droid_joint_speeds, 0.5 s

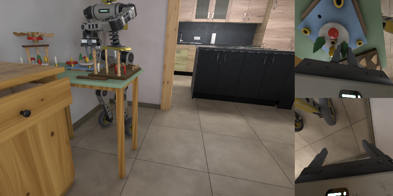R joints -31 16 -30 31 -33 2 -117, -143 -290 469, -7 5 -100, 6 -100 -5, 110. L joints 67 16 -95 109 -120 98 -25, 331 35 875, 10 19 -98, -87 50 1, 20. Torso joints 465. Base. Camera 1265 1021 1032, -83 -42 -36, -47 88 4

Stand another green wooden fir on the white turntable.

[0.00, 0.00, 0.00, 0.00, 0.00, 0.00, 0.00, 0.00, 0.00, 0.00, 0.00, 0.00, 0.00, 0.00, 0.00, 0.72, 0.000, 0.000, 0.000, 0.000]
